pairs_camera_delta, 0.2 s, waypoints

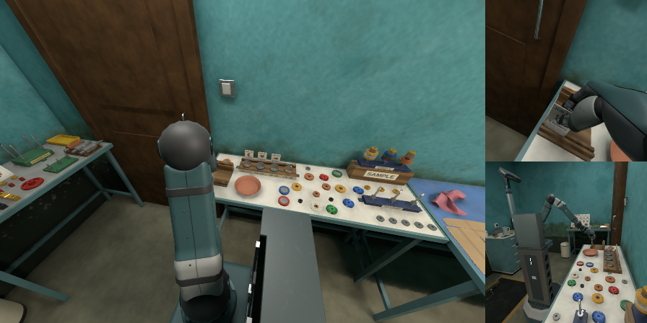R -187 56 894, -31 61 73, 26 -68 69, 0, tips 15 41 124, 21 53 125, 4 53 125. Base. Head -79 39. Camera 1497, 0 -77 -63

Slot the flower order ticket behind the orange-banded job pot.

position x=+0 y=-13 z=-10 rotation rx=+0.0 ry=+0.2 rz=+0.0 thumb thumb_x=+1 thumb_y=+8 thumb_z=-3 index index_x=+0 index_y=-4 index_z=-2 middle middle_x=+0 middle_y=-4 middle_z=-2 | base forward=+0 left=+0 turn_left=+0.0 | head pan=+0.1 tilt=+0.0
